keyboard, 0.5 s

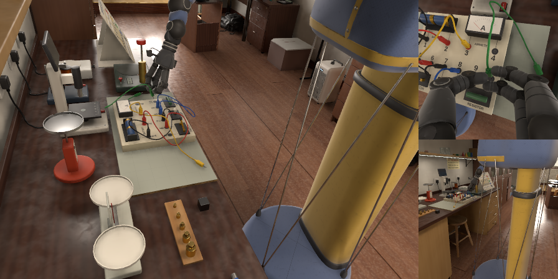R -176 586 1098, -30 88 -37, -50 18 84, 0, tips 0 -12 160, 15 14 162, -15 0 156. Base. Camera 1431, 5 59 81, 100 -9 0

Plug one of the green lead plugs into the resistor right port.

> d1 f3 thumb 0 -9 6 index 0 5 5 middle 0 6 4
